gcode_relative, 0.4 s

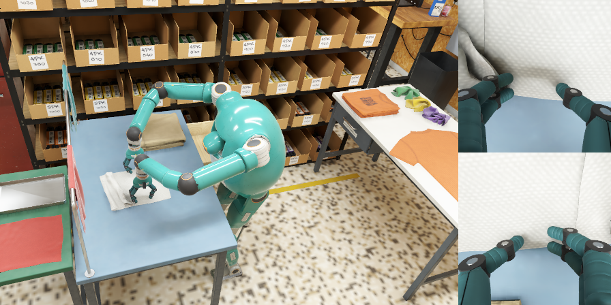R 512 -159 827, 3 0 -100, 100 3 3, 31, tips 0 -23 144, 12 25 146, -12 25 145. L 509 45 822, 3 1 -100, -100 -3 -3, 57, tips 0 38 145, 12 -36 147, -12 -36 147. Base. Camera 682 1374 2279, -31 -69 -65, -94 33 10

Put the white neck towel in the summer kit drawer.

T1 G91 G1 X13.1 Y0.2 Z0.1 A0.0 B0.0 C0.0 S40.1
T1 M100 (thumb) 0.0 -11.6 2.0
T1 M100 (index) 0.0 7.8 1.4
T1 M100 (middle) 0.0 7.8 1.5
T2 G91 G1 X21.0 Y-3.0 Z-0.5 A0.0 B0.0 C0.0 S56.5
